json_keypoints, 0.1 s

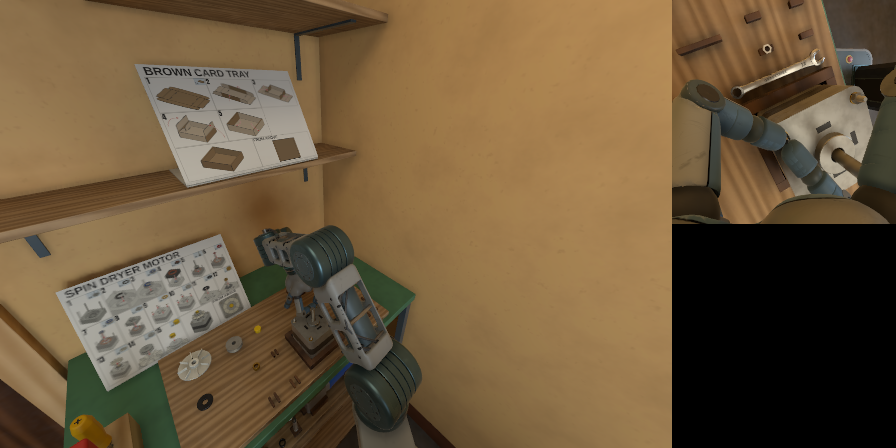R 544 -17 99, -28 -29 -91, -71 70 0, 2, tips 0 -11 128, 123 0 139, 0 10 128, -123 0 139. Base. Camera 23 129 728, 80 -33 -50, -38 -93 0
{"arm": {"points": [578.1, 17.7, 209.0, 551.9, -25.3, 99.5, 535.9, -9.5, 99.4], "thumb": [0.0, -11.0, 128.5], "index": [123.3, 0.0, 138.8], "middle": [0.0, 10.5, 128.2], "ring": [-123.3, 0.0, 138.8]}, "base": [0.0, 0.0, 0.000]}

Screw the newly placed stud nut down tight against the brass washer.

{"arm": {"points": [587.6, 4.2, 207.9, 547.0, -25.0, 98.4, 538.9, -6.7, 98.3], "thumb": [0.0, -4.1, 122.1], "index": [116.9, 0.0, 144.3], "middle": [0.0, 1.3, 119.0], "ring": [-116.6, 0.0, 144.5]}}
